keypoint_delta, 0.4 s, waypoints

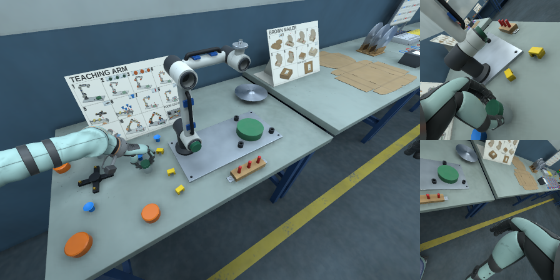R 347 226 164, -19 94 -28, 53 34 77, 81, tips 13 -10 103, 18 89 104, 3 90 105. L -237 517 374, 0 100 0, -77 0 -64, 27, tips 13 -19 104, 19 -58 105, 3 -59 105. Base. Head 0 36. Camera 553, 0 72 69, 100 0 0

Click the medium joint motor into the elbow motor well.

R501500500499500499498500500t500500500i500500500 L505475499512500512488500492t501486497i499510498m500505499 B500500500
